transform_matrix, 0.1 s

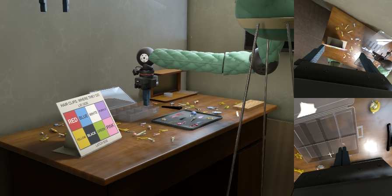R 705 -435 55, 0 0 -100, -23 -97 0, 1. L 849 -6 470, 0 0 -100, 0 -100 0, 110. Base. Camera -112 1153 450, 45 -87 -20, -89 -46 0
right matrix: 0.973 -0.230 0.002 0.705 -0.230 -0.973 -0.005 -0.435 0.003 0.004 -1.000 0.055; gripper: 0.001
left matrix: 1.000 0.000 -0.001 0.849 0.000 -1.000 0.002 -0.006 -0.001 -0.002 -1.000 0.470; gripper: 0.110
base: 0.000 0.000 0.000

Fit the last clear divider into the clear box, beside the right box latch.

right matrix: 0.973 -0.230 0.002 0.705 -0.230 -0.973 -0.005 -0.435 0.003 0.004 -1.000 0.052; gripper: 0.000
left matrix: 1.000 0.000 -0.003 0.849 0.000 -1.000 0.001 -0.006 -0.003 -0.001 -1.000 0.470
